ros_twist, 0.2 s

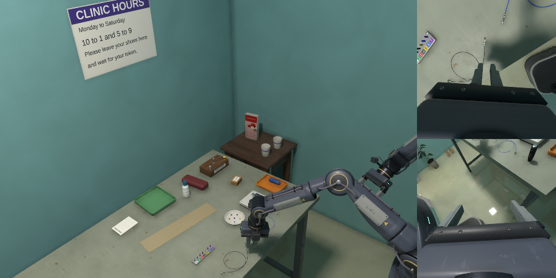R 419 -65 953, 22 72 -65, 89 -42 -16, 110. L 602 445 857, 14 7 -99, -57 -81 -14, 16. Base. Camera -157 1170 1994, 70 -50 -50, -61 -79 -7

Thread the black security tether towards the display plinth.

right_twist: {linear: {x: 0.000, y: 0.000, z: 0.000}, angular: {x: 0.00, y: 0.00, z: 0.00}}
right_gripper: {position: 0.110}
left_twist: {linear: {x: 0.055, y: 0.021, z: -0.046}, angular: {x: -0.21, y: 0.41, z: 0.06}}
left_gripper: {position: 0.016}
cmd_vel: {linear: {x: 0.000, y: 0.000}, angular: {z: 0.00}}
